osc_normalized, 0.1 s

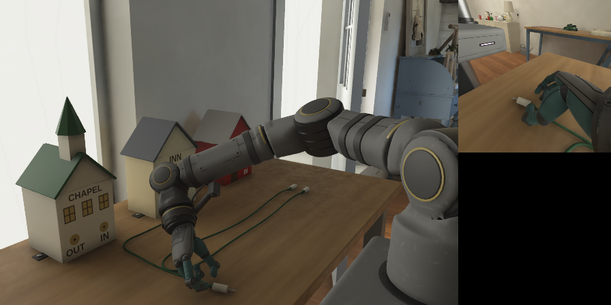R 392 63 774, -63 -18 -76, -26 96 0, 15, tips 14 20 90, 14 59 91, 6 36 62. Base. Camera 13 549 1181, 56 -79 -27, -82 -58 0

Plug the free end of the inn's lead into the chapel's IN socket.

[-0.012, -0.003, -0.017, 0.000, 0.000, 0.000, 0.72, 0.003, 0.021, 0.000, 0.004, -0.015, 0.000, 0.000, 0.000, 0.000, 0.000, 0.000, 0.000]
